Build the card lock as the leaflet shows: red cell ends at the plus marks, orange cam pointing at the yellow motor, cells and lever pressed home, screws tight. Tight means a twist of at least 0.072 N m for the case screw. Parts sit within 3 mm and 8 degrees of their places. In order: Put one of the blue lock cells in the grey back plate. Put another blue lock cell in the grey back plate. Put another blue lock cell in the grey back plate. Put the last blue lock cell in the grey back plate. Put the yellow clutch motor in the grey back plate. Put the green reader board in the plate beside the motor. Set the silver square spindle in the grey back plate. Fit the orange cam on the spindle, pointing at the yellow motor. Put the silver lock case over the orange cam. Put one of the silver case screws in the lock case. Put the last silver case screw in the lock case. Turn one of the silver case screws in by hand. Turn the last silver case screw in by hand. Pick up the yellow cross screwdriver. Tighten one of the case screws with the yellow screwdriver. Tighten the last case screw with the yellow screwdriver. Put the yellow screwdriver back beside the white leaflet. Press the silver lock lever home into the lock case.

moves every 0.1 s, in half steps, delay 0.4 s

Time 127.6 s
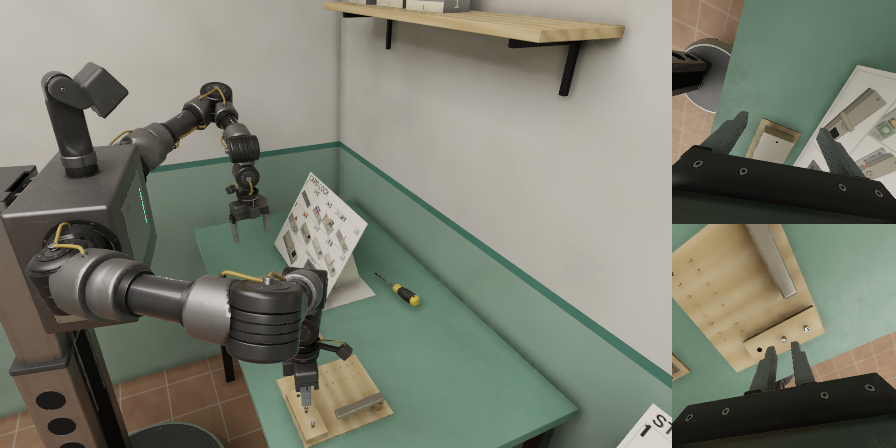C528 R483702423500600500516500401021e475602371 L431685567500600500581500559096e404588614

R500506500
R500502500
hold
hold
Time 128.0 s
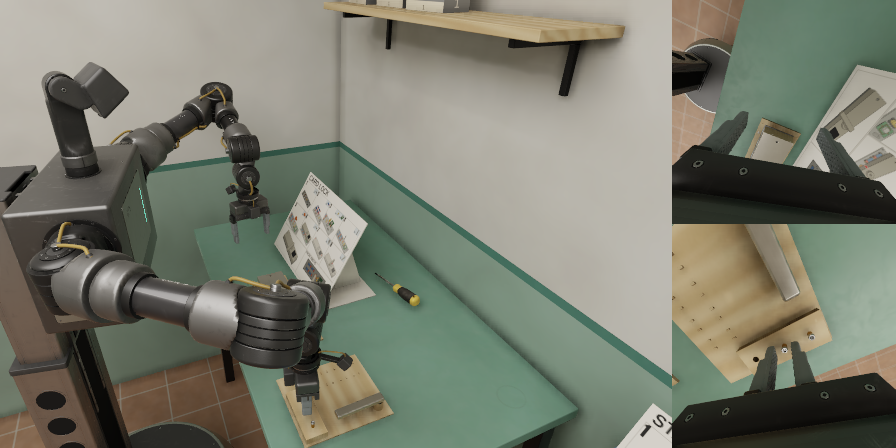C528 R483709423500600500516500401021e476606373 L432685567500600500581500559096e404588614

hold
R500500500500500500479
hold
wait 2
R500492500
